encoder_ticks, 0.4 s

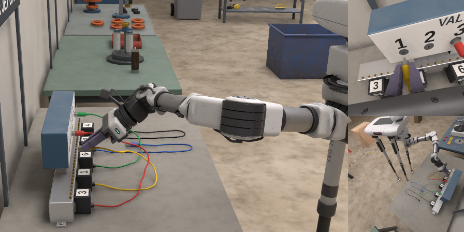R joints -17 103 99 101 132 65 -84, 843 -320 143, 77 -21 -61, -26 -97 0, 13. Torso joints 584. Base. Camera 1155 1042 760, -36 -86 -35, -93 38 3
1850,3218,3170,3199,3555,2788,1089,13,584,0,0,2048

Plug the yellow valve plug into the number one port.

1849,3218,3170,3201,3555,2788,1089,0,584,0,0,2048
